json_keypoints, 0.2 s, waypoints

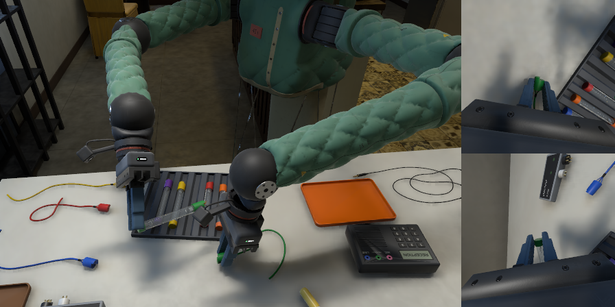R 984 396 978, 48 61 -63, -4 -70 -71, 17. L 868 508 880, 23 -12 -97, -47 -88 0, 18. Camera 1159 803 1457, -57 -55 -61, -70 71 1
{"right": {"points": [926.4, 322.5, 1053.7, 984.3, 408.9, 991.0, 982.8, 382.8, 964.6]}, "left": {"points": [840.9, 522.7, 995.8, 859.2, 491.5, 879.8, 877.1, 525.2, 879.8]}}

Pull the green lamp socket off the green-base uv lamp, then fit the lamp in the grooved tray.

{"right": {"points": [924.6, 312.8, 1056.2, 974.2, 391.0, 979.2, 975.4, 375.1, 966.5]}, "left": {"points": [840.1, 522.3, 984.6, 863.0, 499.1, 868.7, 872.4, 516.7, 868.7]}}
